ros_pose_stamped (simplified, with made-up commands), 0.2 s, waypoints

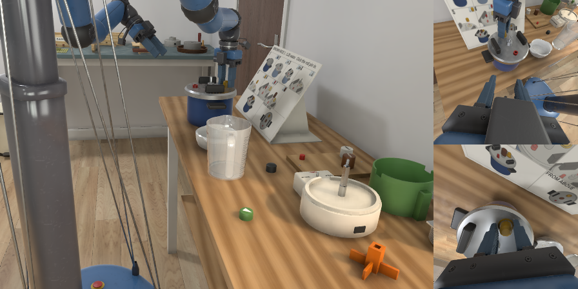R 597 41 149, 0 0 -100, 7 -100 0, 34. L 469 272 237, 28 -69 -67, -93 -37 -1, 42. Base. Camera -483 -931 488, 68 63 -37, 69 -72 5
right_pose: {position: {x: 0.5967, y: 0.0414, z: 0.1492}, orientation: {x: 0.999, y: 0.034, z: 0.000, w: 0.002}}
right_gripper: {position: 0.0335}
left_pose: {position: {x: 0.4689, y: 0.2720, z: 0.2370}, orientation: {x: 0.756, y: -0.513, z: 0.338, w: 0.226}}
left_gripper: {position: 0.0421}
base: {forward: 0.0000, left: 0.0000, turn_left: 0.000}

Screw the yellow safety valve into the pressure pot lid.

right_pose: {position: {x: 0.5968, y: 0.0413, z: 0.1492}, orientation: {x: 0.999, y: 0.034, z: 0.000, w: 0.002}}
right_gripper: {position: 0.0000}
base: {forward: 0.0000, left: 0.0001, turn_left: 0.000}
